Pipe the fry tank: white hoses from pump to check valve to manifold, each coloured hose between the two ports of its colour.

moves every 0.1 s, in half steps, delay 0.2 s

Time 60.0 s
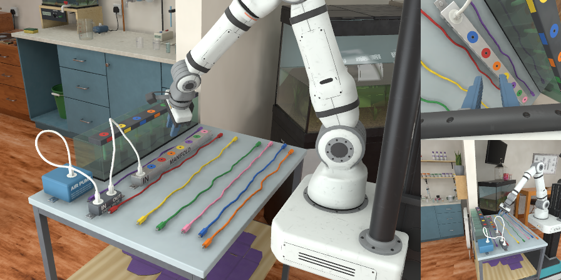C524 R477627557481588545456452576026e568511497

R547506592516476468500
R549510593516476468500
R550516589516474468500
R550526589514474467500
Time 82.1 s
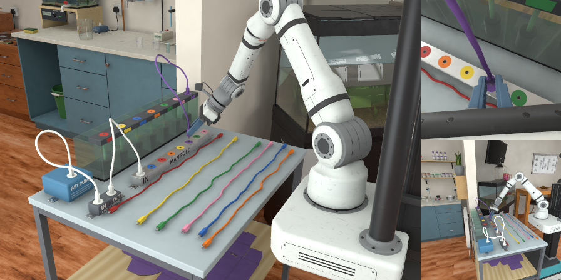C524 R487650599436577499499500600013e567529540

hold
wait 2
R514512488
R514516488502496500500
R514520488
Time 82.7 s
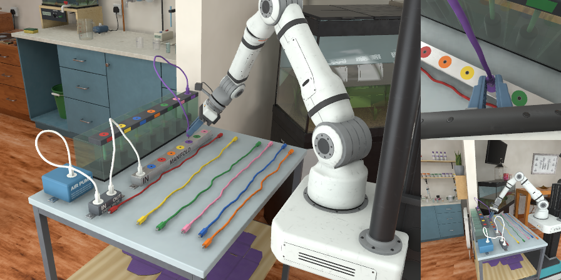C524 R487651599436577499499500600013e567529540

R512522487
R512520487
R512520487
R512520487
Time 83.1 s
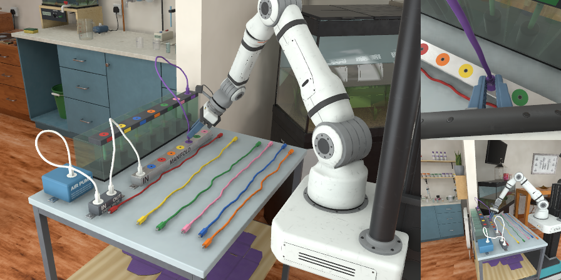C524 R487653599436576500499499600013e566530541

R512520487
R512522487
R512524487
R512528487
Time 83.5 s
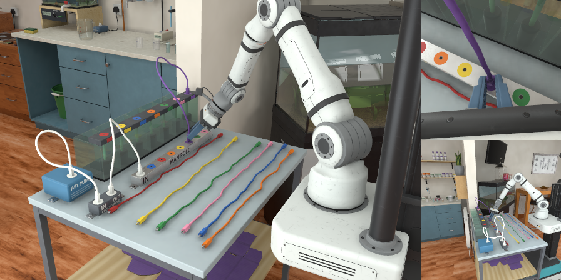C524 R487655599435576500499500600013e566531542

R512528487
R512528487
hold
R512520487500494496500
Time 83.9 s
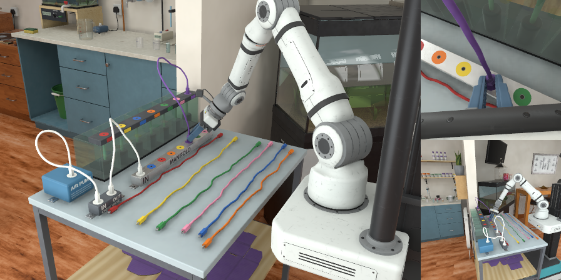C524 R487656599434576500499500600013e565532543

hold
hold
R512516487
R512514487500496496513
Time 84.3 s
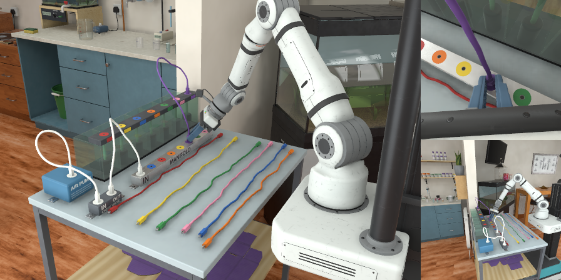C524 R487656599435576499498500600013e565533543

hold
hold
R512510487
hold
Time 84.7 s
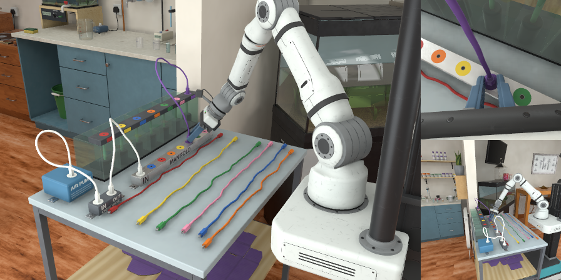C524 R487657599436576499499500600026e565533543

hold
hold
hold
R528486487502496498503
R546466489505494495500
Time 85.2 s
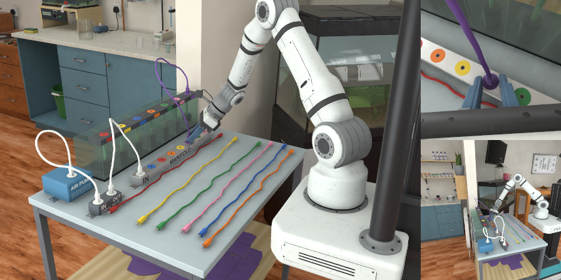C524 R487657599436577499499500600026e565532543

R560450491510486485500
R561450493515480476500
R559456495519478472500
R555460495520476470500
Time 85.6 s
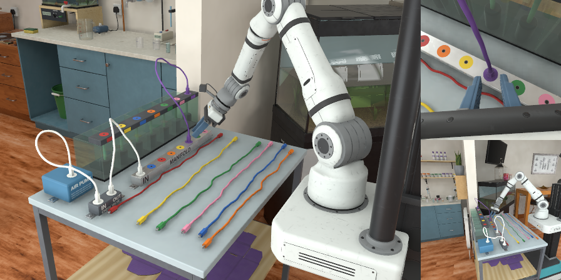C524 R494649600441581500494495600029e571525536

R551468494520476470500
R545474497518478470500
R539486495518480470500
R535494496518480470500
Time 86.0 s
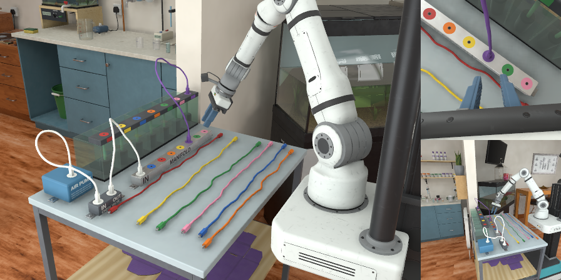C524 R503640600458590506479484596029e574519527

R531504494516480468500
R527508493516480468500
R523512493516480468500
R523514491516480468500
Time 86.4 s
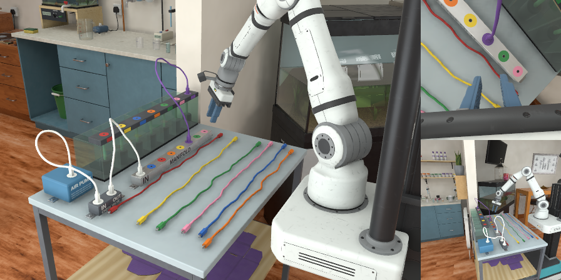C524 R507637602476596515462477590029e573517523

R525514491514480467500
R526514489514480467500
R527514489516480468500
R529514489516480466500
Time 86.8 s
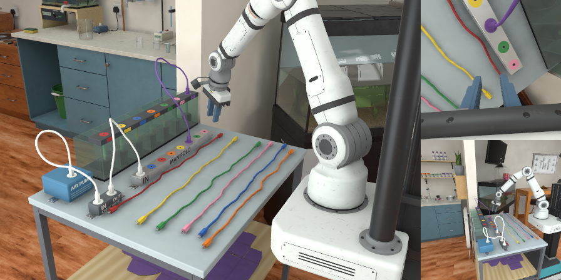C524 R509637603493596526445475580029e570517521

R529516493516482466500
R531518498516482466500
R532526504516480466500
R533534508516480464500
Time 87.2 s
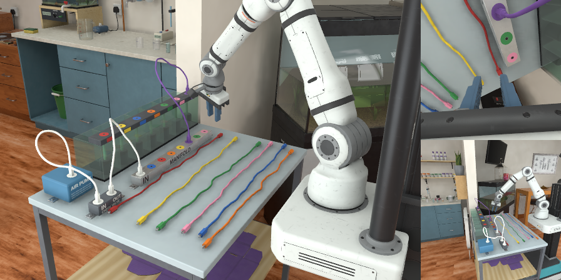C524 R510637605508592539430477568029e566518520

R536546516516482464500
R536554522516482466500
R535560526516480466500
R537564527516480466500
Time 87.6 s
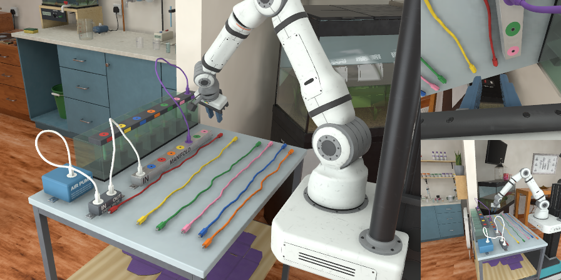C524 R512642610521582553418485555029e559523524

R535564524516482466500
R536562522514484469500
R532556516509488479500
R533550508504494486500
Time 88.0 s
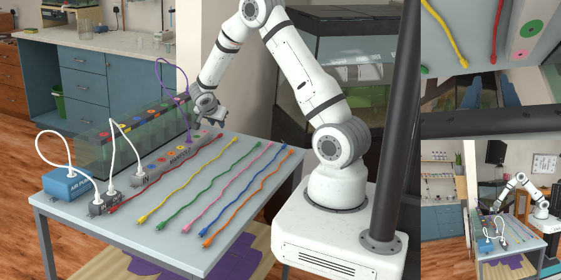C524 R514651619529570566410497543029e550533532

R531534498
R526522487499498494500
hold
hold
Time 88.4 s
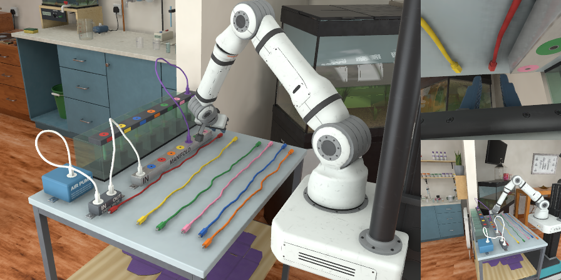C524 R516657624530565570408500539029e548537536

hold
R528522485
R530530487
R531536492
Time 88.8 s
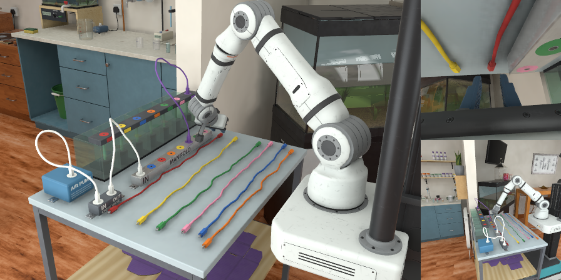C524 R515658624529565570408500538029e548538536

R531536492
R531534492
R531534492
R529532489
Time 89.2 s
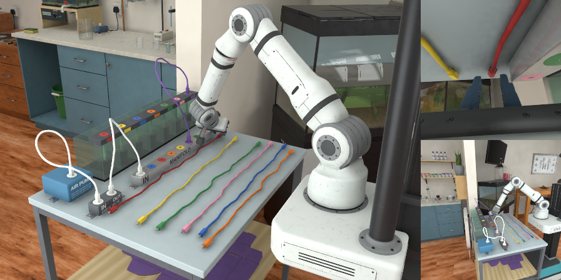C524 R517662626529565570408500539029e547541539

R530526487
R528520483
hold
hold
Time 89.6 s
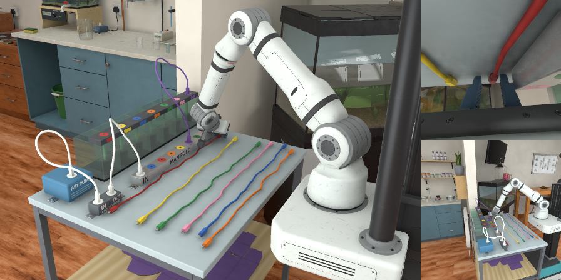C524 R517664628529565570408500538029e546543541

R525516479497500496471
hold
hold
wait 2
R526514481
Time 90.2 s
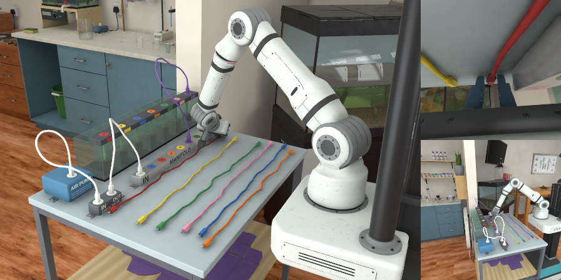C524 R517665627529565570408500538015e546543541

hold
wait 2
R527488475
R532460470
R537428458
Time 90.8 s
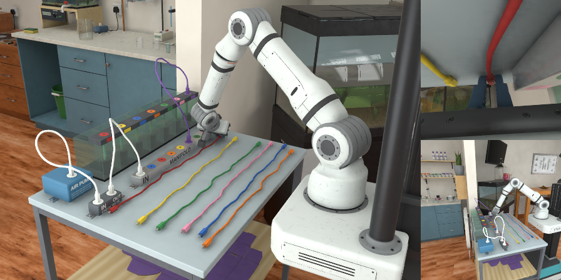C524 R517663627529565570408500538014e547541540

R544416449
R547406443
R551406442498500496500
R551406444
